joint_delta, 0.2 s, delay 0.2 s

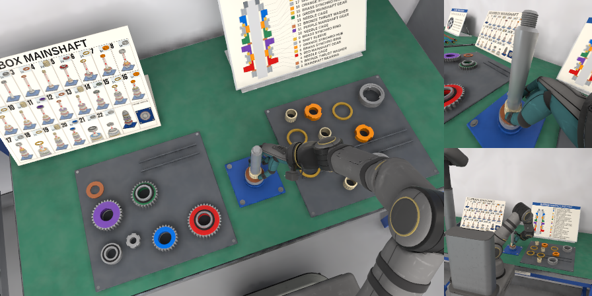R joints 50 39 34 113 55 34 -75, 480 13 57, -15 56 -81, 96 27 0, 17, tips 13 19 104, 12 59 105, 5 38 53. Torso joints 509. Base. Camera 151 165 983, 41 -9 -91, -31 -95 -5

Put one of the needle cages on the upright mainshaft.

R500500500500500500500534t500475501i500527499m500499507
